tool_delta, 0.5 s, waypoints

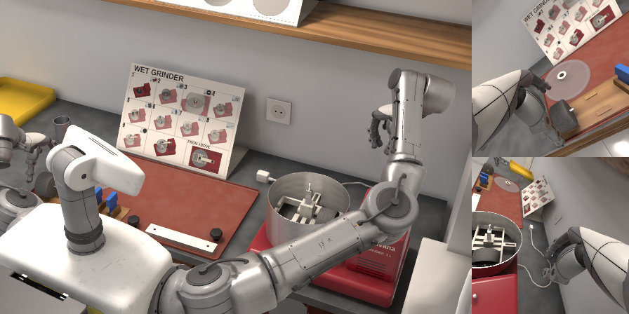R 382 878 1252, 0 100 0, -51 0 86, 20, tips 16 33 134, 26 69 135, 7 69 135, -11 43 72. L -568 1081 1421, 1 100 3, -39 3 -92, 104, tips 9 9 133, 25 -112 135, 7 -113 135, -11 -44 71. Base. Camera 1197, 0 59 81, 100 -1 0

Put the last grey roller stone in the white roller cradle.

R500500500t501500500i500501500m500500500r500500500 L501499537493501501485t502491501i500507500m500507500r500500500
